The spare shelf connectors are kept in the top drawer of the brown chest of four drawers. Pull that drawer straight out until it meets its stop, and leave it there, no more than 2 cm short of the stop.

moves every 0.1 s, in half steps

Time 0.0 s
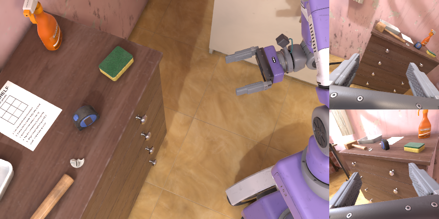C567 R531744374403513479479503598094e570664391 L524737186414517548542473586094e598658173

hold
R495508498496500497500
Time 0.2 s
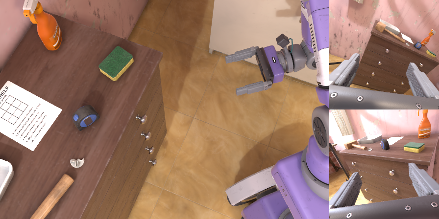C567 R531745374403513479479503598094e570664391 L524737186414517548542473586094e598658173

R487520493491502496500
R478534489483504493500
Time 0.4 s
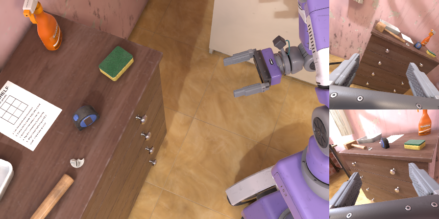C567 R529747373403514479480508598094e569666391 L524737186414517548542473586094e598658173

R469546484477504489500
R464556482473506487500
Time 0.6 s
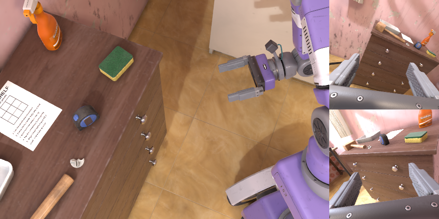C567 R525753371404516479482519597094e566670393 L524737186414517548542473586094e598658173

R460560480470506486500
R457562482469506484500
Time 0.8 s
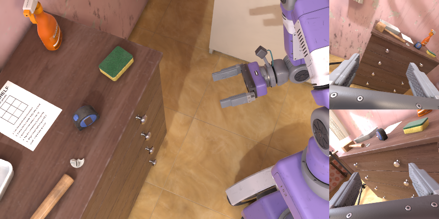C567 R522758370404518479485528595094e563675394 L524737186414517548542473586094e598658173

R455560483469506484500
R454560481469506484500
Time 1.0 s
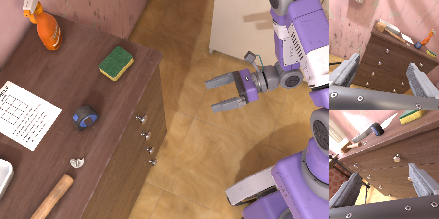C567 R516767367405522479490543590094e560680394 L524737186414517548542473586094e598658173

R452558482469506484468
R451556483469506484500
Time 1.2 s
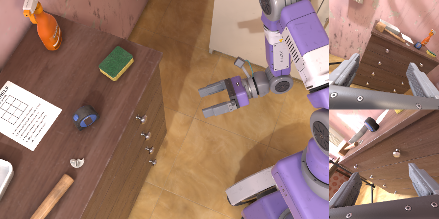C567 R510773365406525478495554584094e556685394 L524737186414517548542473586094e598658173

R449556483469506484500
R447554484469506484500
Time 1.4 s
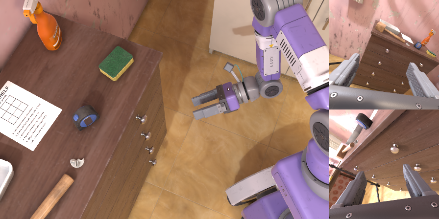C567 R504779363407528477500564577066e552689394 L524737186414517548542473586094e598658173

R444550486469506484500
R440546488469506484500
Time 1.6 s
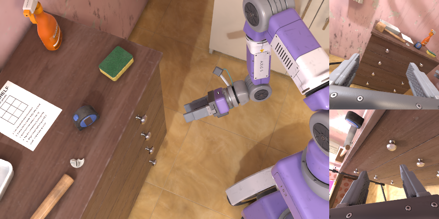C567 R499784362408530476504570571062e549693393 L524737186414517548542473586094e598658173

R439542491469506484500
R440536492470506486500
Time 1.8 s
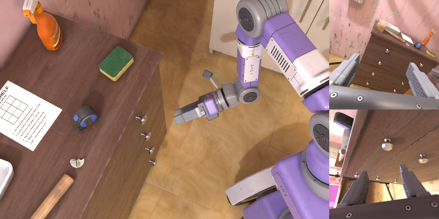C567 R491789361409533474511580560062e545696391 L524737186414518548542473586094e598658173

R442528496473506487500
R450520499478506489500
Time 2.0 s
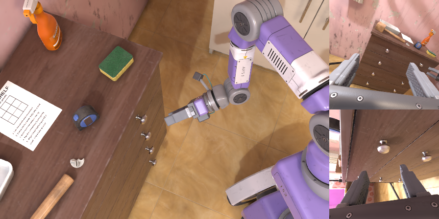C567 R484792360410534473516584551062e542698390 L524737186414517548542473586094e598658173

R462512499485504492500
R479506502491502496500
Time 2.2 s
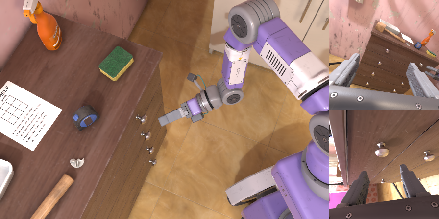C567 R481793360411535472519586546062e541699389 L524737186414517548542473586094e598658173

hold
hold
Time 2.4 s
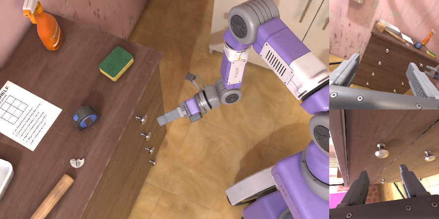C567 R480794360411535472520587546062e540699388 L524737186414517548542473586094e598658173

R496500500
R465506502
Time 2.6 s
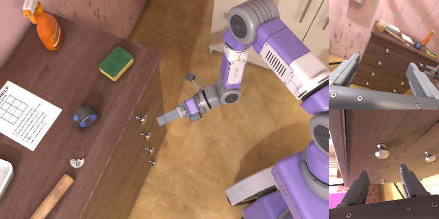C567 R479794361411535472520587546062e540699388 L524737186414517548542473586094e598658173

R437512503
R428514505
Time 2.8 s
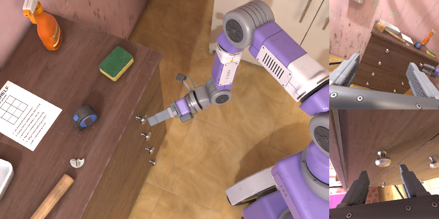C567 R471795361411535472519587546062e538701387 L524737186414517548542473586094e598658173

R436514506500500500460
R455508505500500500460
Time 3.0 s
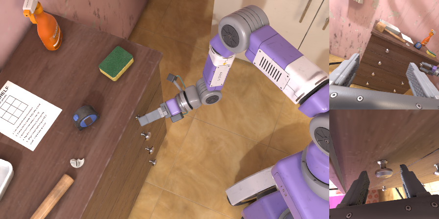C567 R464797362411535471519587546062e535703385 L524737186414517548542473586094e598658173

R476504501502500499460
R491502500
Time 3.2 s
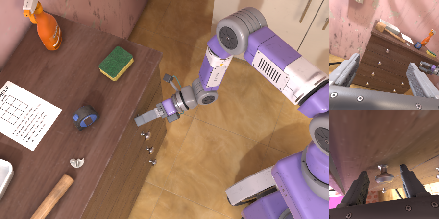C567 R462797362411535472519586546059e534704384 L524737186414517548542473586094e598658173

hold
R501500502500500500460
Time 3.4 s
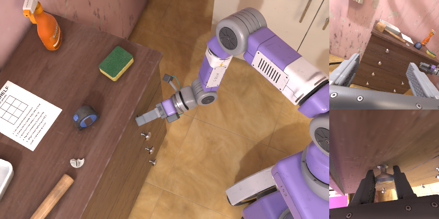C567 R462797362411535472520586546034e534704384 L524737186414517548542473586094e598658173

R500500500500500500463
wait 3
R508498498
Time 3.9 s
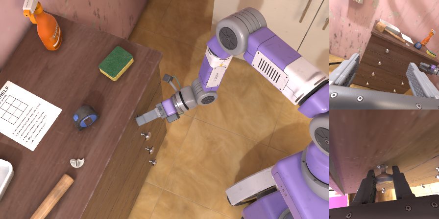C567 R462797362411535472520586546034e534704384 L524737186414517548542473586094e598658173

R517498494
R528498488
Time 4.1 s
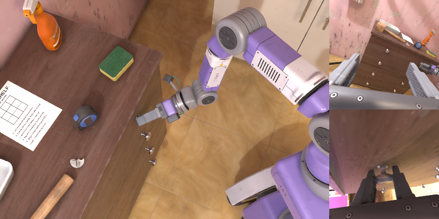C567 R463797361411535472520586546034e534704384 L523737186414518548542473586094e598658173

R543500483
R562500473499498498500
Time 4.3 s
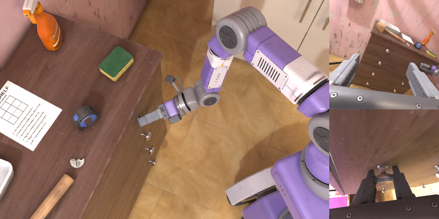C567 R465797361410535473519587546034e535704384 L523737186414518548542473586094e598658173

R579500466
R588500462
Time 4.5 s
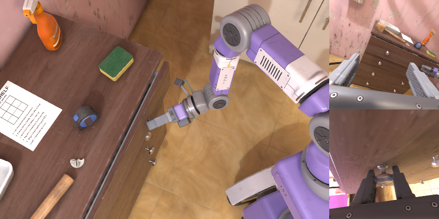C567 R471797358411535472520587546034e537703386 L524737186414518548542473586094e598658173

R594500459
R600500458
